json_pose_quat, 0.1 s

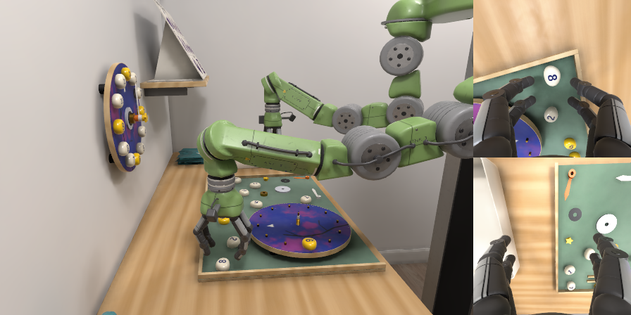R 435 -439 123, 0 0 -100, 0 100 0, 126, tips 18 -74 147, 18 74 147, -18 74 147, -18 -74 147. L 642 137 50, 0 0 -100, 95 -30 0, 56, tips 18 36 147, 18 -36 147, -18 -35 146, -18 35 147. Base. Camera 643 784 463, -5 -96 -29, -100 6 -2
{"right": {"position": [0.435, -0.439, 0.123], "rotation": [0.001, 0.000, -1.000, -0.001], "gripper": 0.126, "thumb": [0.018, -0.074, 0.147], "index": [0.018, 0.074, 0.147], "middle": [-0.018, 0.074, 0.147], "ring": [-0.018, -0.074, 0.147]}, "left": {"position": [0.642, 0.137, 0.050], "rotation": [0.000, 0.805, 0.593, -0.002], "gripper": 0.056, "thumb": [0.018, 0.036, 0.147], "index": [0.018, -0.036, 0.147], "middle": [-0.018, -0.035, 0.146], "ring": [-0.018, 0.035, 0.147]}, "base": [0.000, 0.000, 0.000]}

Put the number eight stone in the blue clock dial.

{"right": {"rotation": [0.000, 0.000, -1.000, 0.000]}, "left": {"position": [0.642, 0.137, 0.037], "rotation": [-0.001, 0.800, 0.600, -0.002], "gripper": 0.052, "thumb": [0.018, 0.033, 0.147], "index": [0.018, -0.033, 0.147], "middle": [-0.018, -0.032, 0.147], "ring": [-0.018, 0.032, 0.147]}}
